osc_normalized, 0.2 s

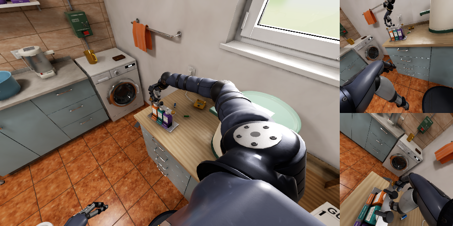R 660 -454 196, 0 1 -100, 100 -2 0, 35, tips 15 22 124, 24 71 125, 7 71 125, -10 39 65, -21 39 59. L 303 120 145, -18 -29 -94, -66 74 -10, 96, tips 15 12 123, 21 -106 124, 4 -106 125, -13 -107 122, -28 -104 102. Base. Head -44 47. Camera 108 -55 776, 49 -47 -73, -69 -72 0

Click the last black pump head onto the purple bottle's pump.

[0.001, -0.001, 0.080, 0.000, 0.000, 0.000, 0.28, 0.000, 0.000, 0.000, 0.000, 0.000, 0.000, 0.000, 0.000, 0.000, 0.000, 0.006, 0.001, 0.000, 0.000, 0.000, 0.000, 0.000, 0.000, 0.000, 0.000, 0.000, -1.00, 0.000, 0.000, 0.000, 0.000, 0.000, 0.000, 0.000, 0.000, 0.000, 0.000, 0.000, 0.000, 0.000, 0.000, 0.000, 0.000, 0.000, 0.000, 0.000, 0.000]
